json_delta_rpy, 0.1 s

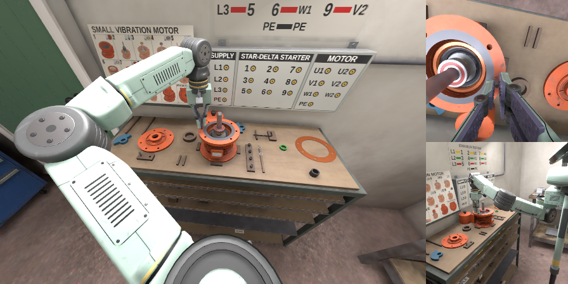R 700 131 156, 0 -1 -100, -22 98 -1, 7. Base. Head 9 43. Camera 238 13 492, 72 11 -68, 15 -99 0

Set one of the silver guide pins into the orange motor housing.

{"arm": {"position": {"x": 0.0, "y": 0.4, "z": -1.9}, "grip": 0.05}}
